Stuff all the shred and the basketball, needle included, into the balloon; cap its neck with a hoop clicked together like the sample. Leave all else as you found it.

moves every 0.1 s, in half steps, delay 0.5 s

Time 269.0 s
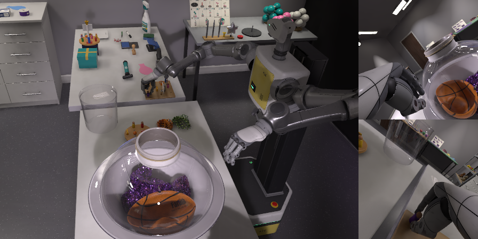C538 R465789686496600499402496479005t516534634i517563636m507547580r489544571e565733741 L557699451465591477576542549008t517462634i525438636m507437635r488436631e683649479

Rt503526491i504477490m500500497r500500497
R502498500t503525491m500500497r500500497
Rt503525491m500500497r500500497
Rt503525490m500500497r500501497
Rt503525490m500500497r500501497
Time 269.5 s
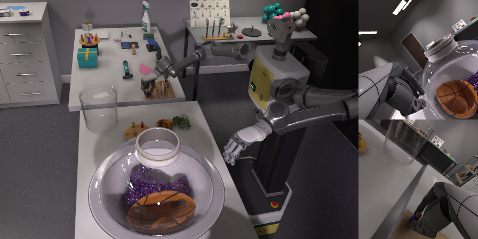C538 R465789686496600499402496479002t516535634i518561635m507547577r489544568e566733741 L557699451465591477576542549008t517462634i525438636m507437635r488436631e683649479

R502490500t503525490m500500497r500501497
R502476500t503525491m500500497
R500450500t503524491i505476489m500500497r500501498
R500420498t503524491m500501498
R500410476500496500500t503524491r500502499
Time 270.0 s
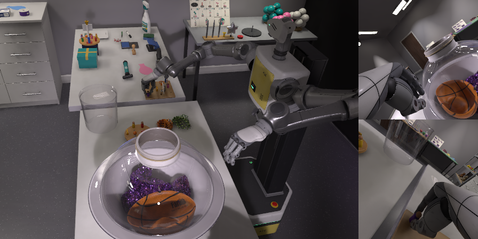C538 R465789686496600499402496479002t516536634i517561635m507547572r489544564e566733741 L557699451465591477576542549008t517462634i525438636m507437635r488436631e683649479

R499426444500492500500t503524491
R493454415500488500500t503524491
R493480399500486500500t503524491
R493494395500486500500t503524491
R493498395500484500500t503524491
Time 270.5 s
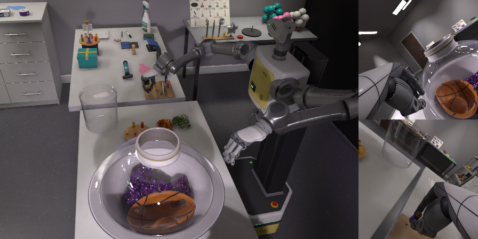C538 R465777686496600499402496479002t516536634i517561635m507548568r489546560e564726743 L557699451465591477576542549008t517462634i525438636m507437635r488436631e683649479

R493498395500484500500t503524491e447516437
R493498395500484500500t503524491e449512435
R493498395500486500500t503524491
R493498395498486500500t503524491
R493498395498486502500t503524491
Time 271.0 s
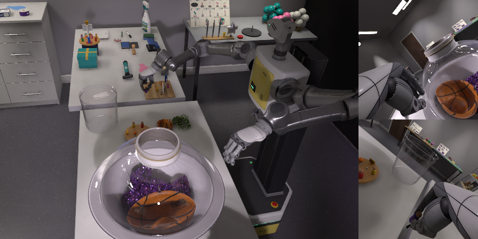C538 R463769662496600499405496468002t516536634i517561635m507548568r489547560e551730731 L557699451465591477576542549008t517462634i525438636m507437635r488436631e683649479

R495498395500484502500t503524491
R495498395500484502500t503524491
R493498397498484500500t503524491
R493496397498486500500t503524491
R493496395500486502500t503524491
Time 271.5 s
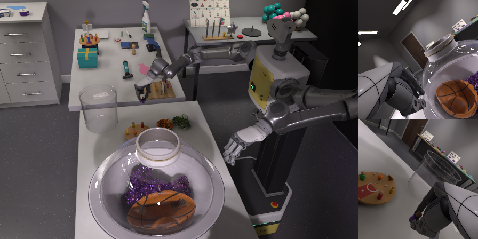C538 R460770634497600498411497455002t516536634i517561635m507548568r489547560e539733712 L557699451465591477576542549008t517462634i525438636m507437635r488436631e683649479

R493498397500486502500t503524491m500500499e473490413
R493504397498484502500t503524491
R494518407498486502500t503524491
R497540421498488502500t503524491
R497558446t503524491
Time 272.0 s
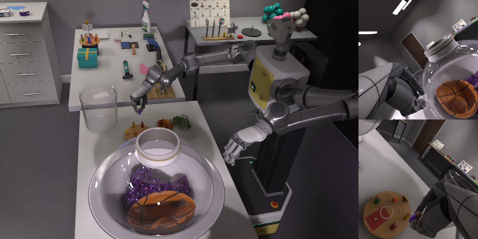C538 R458769606498600498418497443002t516536634i517561635m507548568r489547560e529734691 L557699451465591477576542549008t517462634i525438636m507437635r488436631e683649480

R498566472498496502500t503524491
R501558492t503524491
R502542502t503524491
R502522504t503524491
Rt503524491
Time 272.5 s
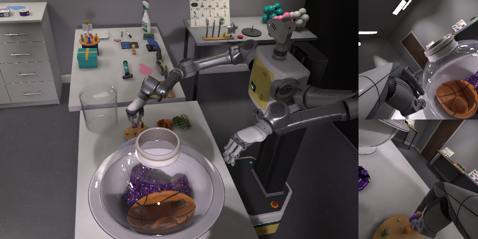C538 R456775581498600498425497433002t516536634i517561635m507548567r489547560e527735670 L557699451465591477576542549008t517462634i525438636m507437635r488436631e683649480

R502500502t503524491
Rt503524491
Rt503524491
Rt503524491
Rt502524491
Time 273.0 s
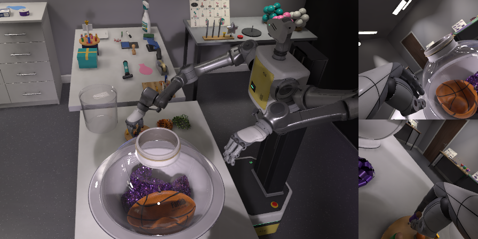C538 R455787578497600497426496433002t516536634i517561635m507548567r489547560e529739668 L557699451465591477576542549008t517462634i525438636m507437635r488436631e683649480

R501498506t502524491
Rt502524491
Rt502524491
Rt502524491
Rt502524491
Rt502524491
R500502504496500500500t502524491
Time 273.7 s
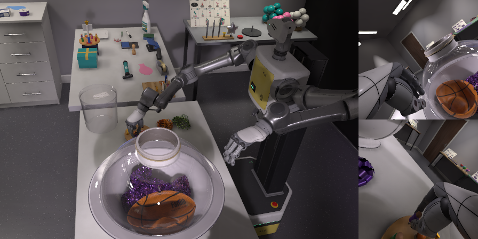C538 R455787579497600497426496433002t516536634i517561635m507548567r489547560e529740669 L557699451465591477576542549008t517462634i525438636m507437635r488436631e683649480

R499508506492500501500t502524491
R499510506t502524491
R502510502496500500500t502524491
R502508500t502524491
R502508502t502524491
R502504502t502524491
Rt502524491
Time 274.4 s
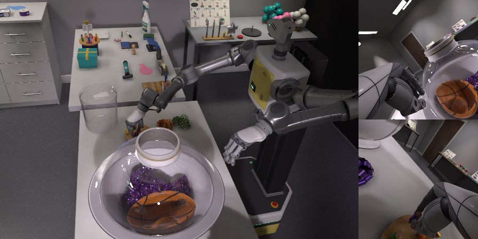C538 R455789579497600494426493433002t516536634i517561635m507548567r489547560e530741670 L557699451465591477576542549008t517462634i525438636m507437635r488436631e683649480

Rt502524491
Rt502524491
R502500502t503528488i506472486
R502506502t504533485i507467482
R502514502t504534485
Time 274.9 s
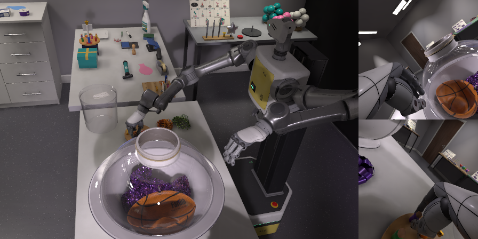C538 R455790579497600493426493433002t516536634i517561635m507548567r489547560e530742669 L557699451465591477576542549008t517462634i525438636m507437635r488436631e683649480

R502516502t504534485i507467482
R502522502t504534485
R502526502t504534485
R502528502t504534484
R502530502t504534484
Rt504534484
Rt504534485
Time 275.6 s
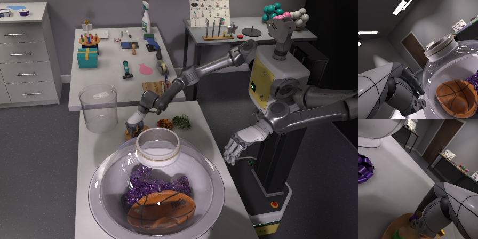C538 R455792579497600492426492433002t516537634i517561635m507548567r489547560e531743669 L558699451465591477576542549008t517462634i525438636m507437635r488436631e683649479

Rt504534485
Rt504534485
R504518504t504534485
R504504504t504534485
R502496504t504533485
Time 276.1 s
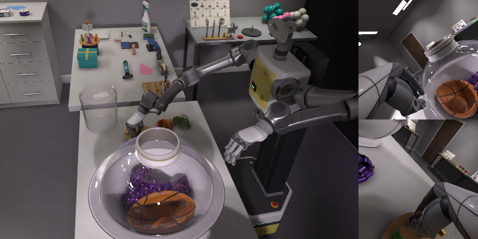C538 R455792579496600492426492433002t516537633i517561635m507548567r489547560e531743668 L558699451465591477576542549008t517462634i525438636m507437635r488436631e682649479

R504492504t504534485e494490503
R504490504t504534484
Rt504534484
Rt504534484
Rt504534484
Rt503531487i506470484
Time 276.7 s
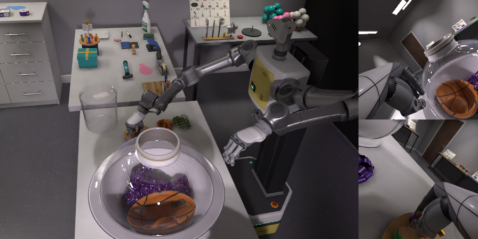C538 R455791579497600493426493433002t516537633i517561635m507548567r489547560e530742669 L557699451465591477576542549008t517462634i525438636m507437635r488436631e683649479

R502500502t501515496i502486495
R502502502t500499500i500501500
R502504502
hold
Rt500500499i500500499
R502498502t500499500i500501500
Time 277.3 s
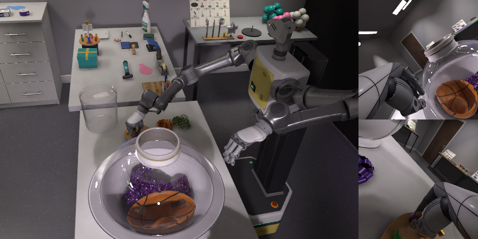C538 R455791579497600493426493433002t516536634i517561635m507548567r489547560e530742670 L557699451465591477576542549008t517462634i525438636m507437635r488436631e683649480

Rt499495500i499506500m500500502r500499502
Rt499491500i499511500r500498505
Rt499494500i499509500m500500506r500499506
Rt500498500i500504500m499499509r500499506
R502496502t500500501i500501500r500499505
R502466504m499501504r500498504
R501426506m500500502r500499503
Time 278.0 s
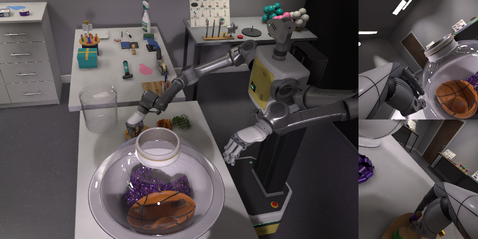C538 R455791579497600493426493433010t515532634i517567635m507548568r489546561e530742670 L557699451465591477576542549008t517462634i525438636m507437635r488436631e683649480

R506404523500504500500m500500502
R512408543502508500500m500499503r500500501
R518430572502514500500
R522458592500518498500
R525482603500520498500
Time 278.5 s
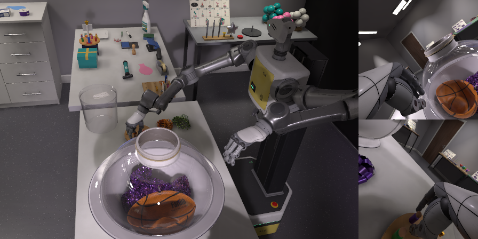C538 R455787579497600493426493433018t515527634i516574635m506548577r489544570e529739671 L557699451465591477576542549008t517462634i525438636m507437635r488436631e683649480

R527492607500520498500e525502586
R527496607502520498500
R527496607502520498500
R527498607502520496500
R527500609502520496500
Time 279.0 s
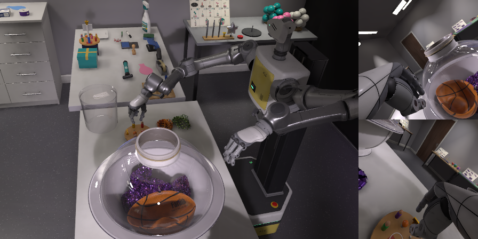C538 R459769595496600493419492442017t515527635i516574635m507547580r489544571e530737689 L557699451465591477576542549008t517462634i525438636m507437635r488436631e683649480

R527498609500522498500
R527498609500522498500
R527498609502520498500
R527498607502520498500e548478572
R527498607502520498500
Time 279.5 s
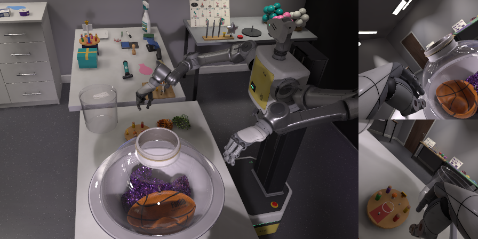C538 R466768622495600495410494457017t515527635i516574635m507547580r489544571e540737711 L557699451465591477576542549008t517462634i525438636m507437635r488436631e683649480

R527498607502522498500
R527498607502522498500
R527498607502520498500
R527496607502520498500
R527496605500520498500
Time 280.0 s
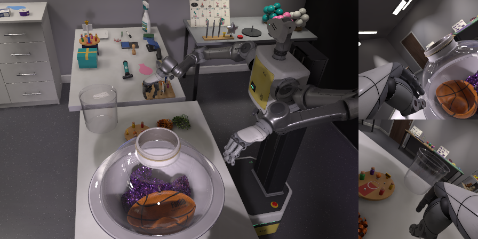C538 R473767650495600496403494475017t515527635i516574635m507547580r489544571e553733731 L557699451465591477576542549008t517462634i525438636m507437635r488436631e683649479

R525496605500520498500
R525496605502520500500
R527496605502522500500e561446541
R527496605502522498500e559440537
R527496605502520498500e556438531
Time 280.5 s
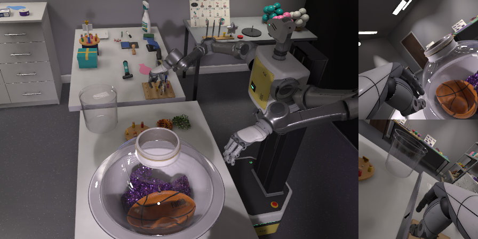C538 R480767678495600498400495494017t515527635i516574635m507547580r489544571e570725747 L557699451465591477576542549008t517462634i525438636m507437635r488436631e683649479

R527496605502520498500e556434527
R527496605502522500500
R527496603502522500500
R523512586502518500500
R517532560502512498500
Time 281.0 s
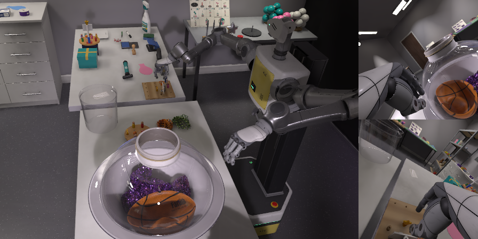C538 R486766705496600499401496512017t515527635i516574635m507547580r489544571e587710758 L557699451465591477576542549008t517462634i525438636m507437635r488436631e683649479

R509540535
R503530512
R502516502
hold
R504500498
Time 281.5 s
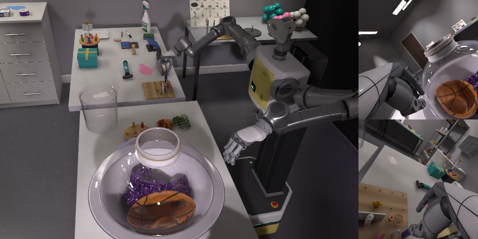C538 R493767730496600501404496529017t515527635i516574635m507547580r489544571e598699762 L557699451465591477576542549008t517462634i525438636m507437635r488436631e683649479

hold
hold
R500514500
R502534500
R502546498
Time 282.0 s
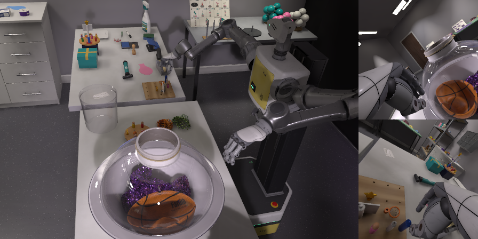C538 R493773733497600501405496530017t515527635i516574635m507547580r489544571e598703762 L557699451465591477576542549008t517462634i525438636m507437635r488436631e682649479

R502544498
R502534500
R502522500
R502508500
hold
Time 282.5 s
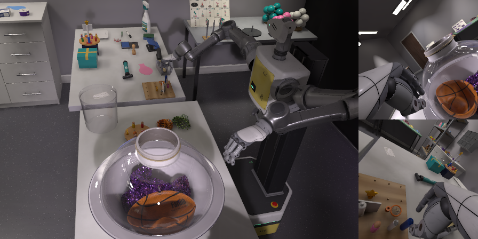C538 R493778733497600502405497530017t515527635i516574635m507547580r489544571e598709761 L557699451465591477576542549008t517462634i525438636m507437635r488436631e682649479

hold
hold
hold
hold
R502498498
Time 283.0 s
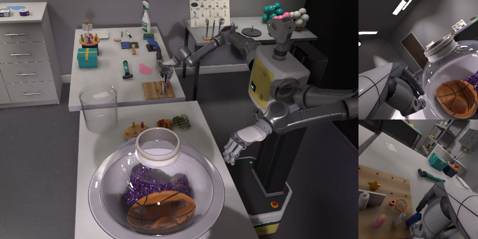C538 R493785733497600502405496530017t515527635i516574635m507547580r489544571e598715761 L557699451465591477576542549008t517462634i525438636m507437635r488436631e682649479

hold
R500498498
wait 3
R504498502
hold
R502498500
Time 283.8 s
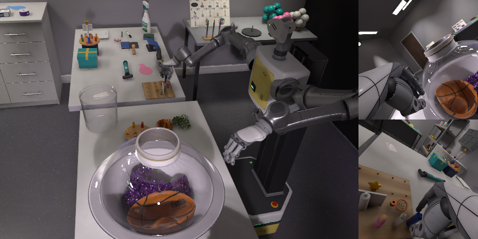C538 R493785732497600501405496530017t515527635i516574635m507547580r489544571e598715761 L557699451465591477576542549008t517462634i525438636m507437635r488436631e682649479

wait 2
Rt501503500i500499500
Rt501506500i500496500
Rt501506500
Rt501505500i500495500
Rt501505500i500495500
Rt501505500i500495500
Rt501505500i500495500
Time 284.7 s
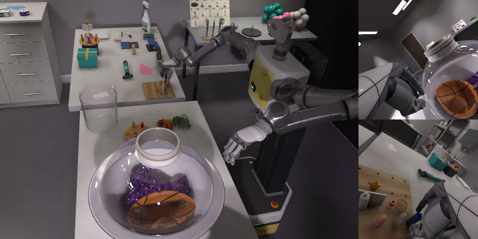C538 R493785732497600501405496530014t515529635i516574635m507547580r489544571e598715761 L557699451465591477576542549008t517462634i525438636m507437635r488436631e682649479

Rt500501499i500498499
Rt501510497i502490497m500500498r500500499
Rt502520493i503481493m500500496r500500497
Rt503526490i504476491
Rt503525490m500500497r500500497
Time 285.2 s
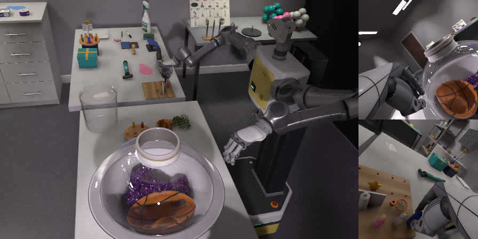C538 R493785732497600501405496530005t516536635i517568636m507547580r489544571e598715761 L557699451465591477576542549008t517462634i525438636m507437635r488436631e682649479

Rt502526490i504477491m500500497r500500497
Rt502522492i504480492m500500497r500500497
Rt501514496i502487496m500500497r500500497
R502496500t501511497i502490497m500500497r500501497
R502482500t501511497m500500497r500501497
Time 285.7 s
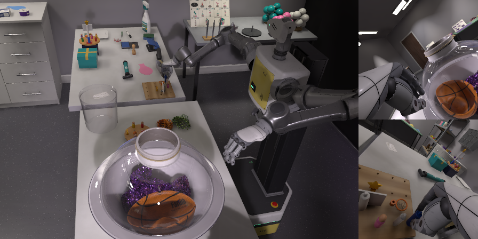C538 R493785732497600501405496530002t516538634i517565635m507547576r489544568e598715761 L557699451465591477576542549008t517462634i525438636m507437635r488436631e682649479

R502462500t501512496m500500497r500501497e496464504
R500430496t501512496m500500497e494432505
R499408486500498500500t501512496m500501497r500501498e494414503
R496416453500492500500t501513496i501488496e482442498
R491444419500488500500t502516495i502485495r500502499e464486493
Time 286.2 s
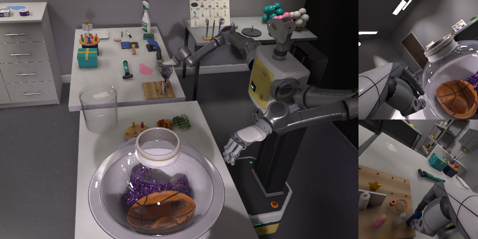C538 R493784732497600501405496530004t516537634i517566635m507547572r489544563e598714761 L557699451465591477576542549008t517462634i525438636m507437635r488436631e682649479

R485472398500484500500t502517494i502484494
R483490392500482500500t502519493i503482493
R485498390498480500500t502522492i503480492
R485498390498480500500t502524490i504478491
R485498390498482500500t502525490i504477491
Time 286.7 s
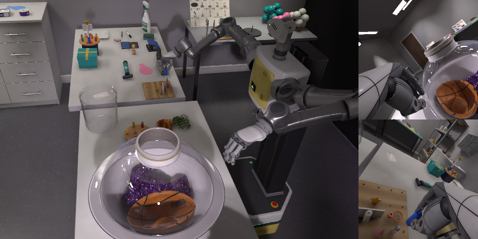C538 R492766723496600501404496526004t516537634i517566635m507548568r489546560e595700761 L557699451465591477576542549008t517462634i525438636m507437635r488436631e682649479

R485498390500482500500t502525490
R485498390500482500500t502524490
R485498390498482500500t502525490i504476490
R485498390498482502500t502524490
R485498390498480502500t502524490
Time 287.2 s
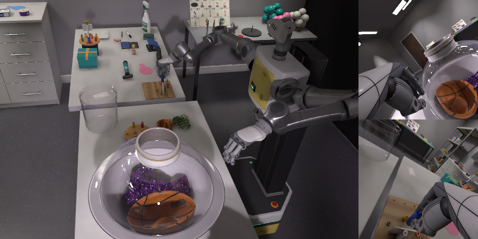C538 R487765695496600501401496510003t516538634i517565635m507548568r489547560e579716754 L557699451465591477576542549008t517462634i525438636m507437635r488436631e683649479

R485498390498480500500t502524490e433530434
R485498392500482500500t502522492i504478492
R485498392500482502500t502524490i504476490
R487498393498482502500t502521492i504479492
R485498392498482500500t501518494i503482494
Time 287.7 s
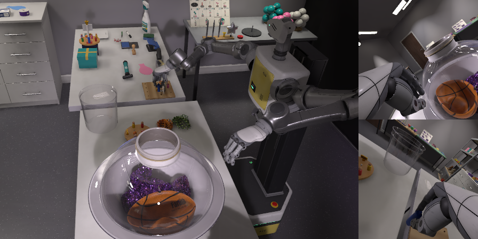C538 R483765666496600500400496493003t517538634i517566635m507548568r489547560e561729740 L557699451465591477576542549008t517462634i525438636m507437635r488436631e683649479

R485496392498482500500t502521492i504479492
R485496390498482502500t502523491i504477491
R485498392500482502500t502525490i504476490e455504418
R485500394500482502500t502524490e457498416
R487504396498482502500t502524490
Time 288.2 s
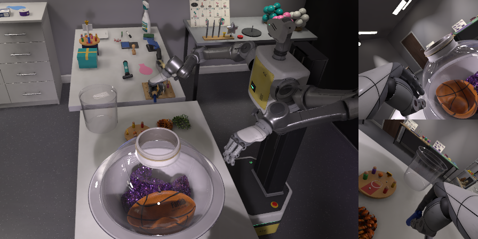C538 R478765637497600499403496477003t516538634i517566635m507548568r489547560e545736720 L557699451465591477576542549008t517462634i525438636m507437635r488436631e683649479

R488526409498484500500t502524490
R490548425498488500500t502524491
R494564453498492502500t502524491
R498568478t502524491
R500554496498498502500t502524490
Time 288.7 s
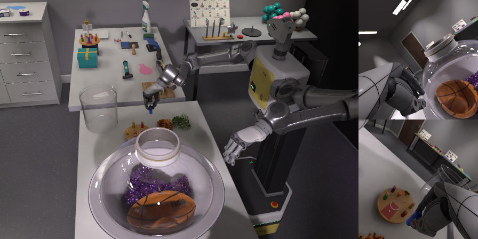C538 R474765608497600499408496461003t517538634i517566635m507548568r489547560e533737698 L557699451465591477576542549008t517462634i525438636m507437635r488436631e683649479

R500534502t502524490
R502516504t501521492i504479492
Rt500513496i502486496
Rt500510497i502489497
R500498504t500510497
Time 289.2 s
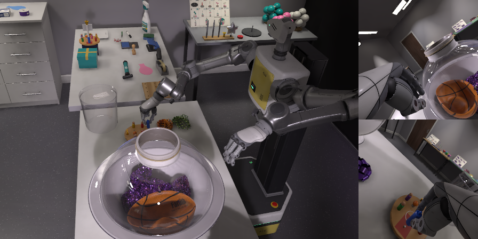C538 R472780596497600498411496455003t516538634i517566635m507548568r489547560e534744688 L557699451465591477576542549008t517462634i525438636m507437635r488436631e683649480

Rt500511496
Rt500511496
R502498504t500511497
R499498506t500511497
Rt500511497
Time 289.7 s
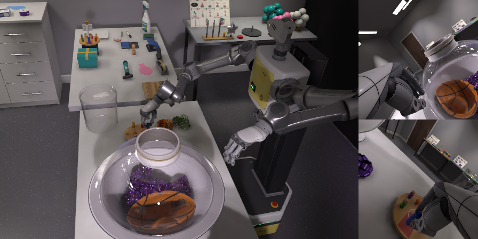C538 R472782596496600498411496454004t516537634i517566636m507548568r489547560e535745688 L557699451465591477576542549008t517462634i525438636m507437635r488436631e683649480

Rt500512496
Rt500512496
Rt500511496
R504502504498500502500t500511497
R505506506494500505500t500511497
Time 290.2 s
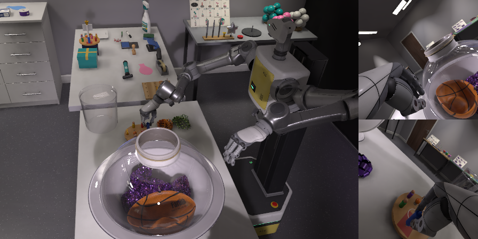C538 R472782596496600498411496455004t516537634i517566636m507548568r489547560e535745689 L557699451465591477576542549008t517462634i525438636m507437635r488436631e683649480

R505510508491500507500t500511497
R503510506t500511497
R502510502t500511496
R502510500t500511496
R502508502t500511496
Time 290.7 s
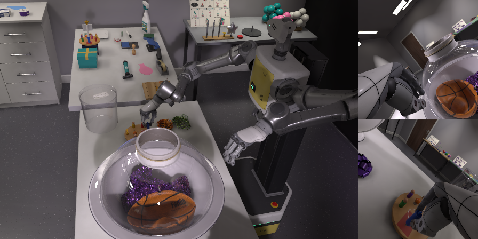C538 R472783597495600496411494455004t516537634i517566636m507548568r489547560e536747690 L557699451465591477576542549008t517462634i525438636m507437635r488436631e683649480

Rt500511497
Rt500511497
R502498502t500511497
Rt500511497
Rt500511497
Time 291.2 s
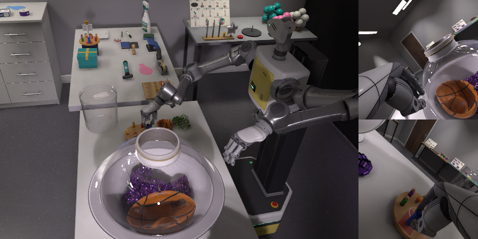C538 R472786597493600494411491455004t516537634i517566636m507548568r489547560e538749691 L557699451465591477576542549008t517462634i525438636m507437635r488436631e683649479

Rt500511497
R502498500t500511497
Rt500511497
Rt500511497
Rt500511497
